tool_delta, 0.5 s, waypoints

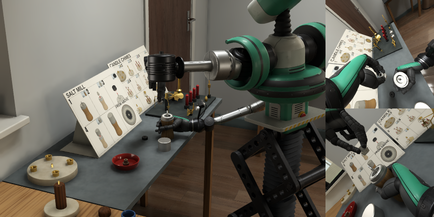R -16 834 1894, -81 10 -58, -59 -5 81, 0, tips 15 36 121, 20 58 123, 5 40 115, -12 50 120, -28 96 107. L -14 713 1941, -1 100 0, -14 0 -99, 7, tips 16 -33 124, 25 -54 126, 6 -56 125, -10 -41 57, -22 -41 52. Base. Camera 899, 0 37 93, 100 0 0

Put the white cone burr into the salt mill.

R500500500500500500500t500528488i499485495m500497498r500497499l500501499 L531524514499501485493t501489497i498506498m499505498r500500500l500499499
